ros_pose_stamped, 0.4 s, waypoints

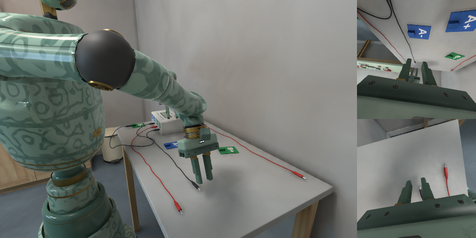R 539 -169 61, 17 -29 -94, -87 -50 -1, 25. L 419 189 137, 15 -65 -74, 98 21 0, 28. Base. Camera 502 -640 400, -6 95 -32, 100 6 -3
right_pose: {position: {x: 0.5390, y: -0.1687, z: 0.0611}, orientation: {x: 0.852, y: -0.494, z: 0.152, w: 0.085}}
right_gripper: {position: 0.0248}
left_pose: {position: {x: 0.4191, y: 0.1885, z: 0.1375}, orientation: {x: 0.586, y: 0.726, z: -0.224, w: 0.280}}
left_gripper: {position: 0.0275}
base: {forward: 0.0000, left: 0.0000, turn_left: 0.000}

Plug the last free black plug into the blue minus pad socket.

right_pose: {position: {x: 0.5101, y: -0.1260, z: 0.0465}, orientation: {x: 0.858, y: -0.483, z: 0.153, w: 0.083}}
left_pose: {position: {x: 0.4189, y: 0.1881, z: 0.1377}, orientation: {x: 0.586, y: 0.727, z: -0.224, w: 0.281}}
